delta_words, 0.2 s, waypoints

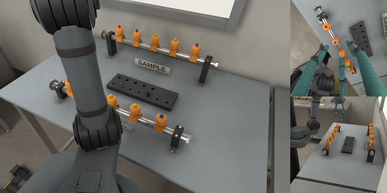R -200 347 543, -1 100 0, 20 0 98, 70. Base. Camera 600, 0 71 70, 100 -1 0

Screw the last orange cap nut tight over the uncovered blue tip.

done
